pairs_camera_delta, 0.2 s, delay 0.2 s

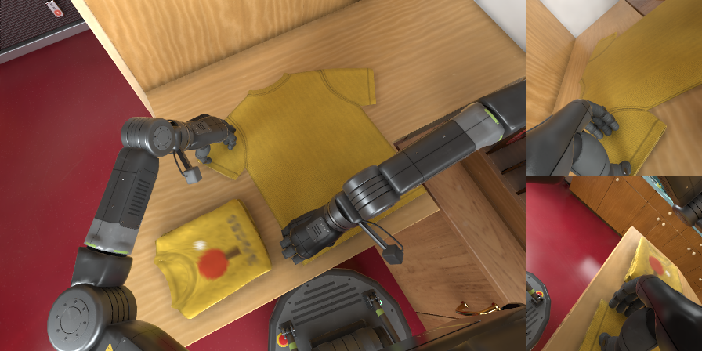R 99 156 690, 3 34 94, -87 47 -14, 38, tips 15 20 124, 21 74 125, 4 74 125, -12 74 122, -27 76 109. L -108 -57 772, 4 33 94, -77 61 -19, 47, tips 15 -16 124, 21 -78 125, 4 -78 125, -12 -78 122, -28 -80 109. Base. Camera 1532, -3 -34 -94

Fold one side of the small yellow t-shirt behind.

R: position x=+0 y=+2 z=+4 grip=+1 thumb thumb_x=+0 thumb_y=+0 thumb_z=+0 index index_x=+0 index_y=+0 index_z=+0 middle middle_x=+0 middle_y=+0 middle_z=+0 ring ring_x=+0 ring_y=+0 ring_z=+0 little little_x=+0 little_y=+0 little_z=+0 | L: position x=+0 y=+2 z=+6 rotation rx=+0.0 ry=-0.1 rz=+0.0 grip=+1 thumb thumb_x=+0 thumb_y=+0 thumb_z=+0 index index_x=+0 index_y=+0 index_z=+0 middle middle_x=+0 middle_y=-1 middle_z=+0 ring ring_x=+0 ring_y=+1 ring_z=+0 little little_x=+0 little_y=-1 little_z=+0 | base forward=+0 left=+0 turn_left=+0.0
